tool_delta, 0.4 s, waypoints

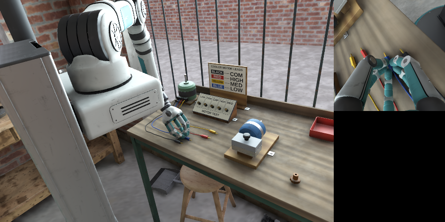R -14 642 921, 44 75 -49, -51 66 56, 14, tips 0 -14 146, 13 -4 146, 11 11 146, -11 11 146, -13 -4 146. Base. Camera 663, -7 48 88, 99 15 0

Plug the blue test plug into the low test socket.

R500502499500500500486t500502499i496501498m495497497r505497496l504501498 B500500500
